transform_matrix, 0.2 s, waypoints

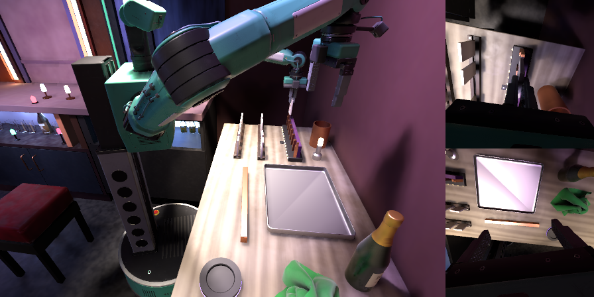R 549 -423 430, 0 0 -100, 0 -100 0, 110. L 770 157 190, 0 0 -100, 95 -31 0, 7. Base. Camera 207 -924 614, 14 84 -53, 99 -17 -1
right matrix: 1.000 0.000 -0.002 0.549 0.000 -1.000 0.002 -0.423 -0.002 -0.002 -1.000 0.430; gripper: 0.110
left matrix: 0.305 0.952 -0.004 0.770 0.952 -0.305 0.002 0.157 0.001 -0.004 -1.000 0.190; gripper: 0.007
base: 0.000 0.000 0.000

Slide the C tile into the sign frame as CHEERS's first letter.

right matrix: 1.000 0.000 -0.001 0.550 0.000 -1.000 0.001 -0.423 -0.001 -0.001 -1.000 0.430
left matrix: 0.305 0.952 -0.002 0.771 0.952 -0.305 0.001 0.156 0.000 -0.002 -1.000 0.187; gripper: 0.004
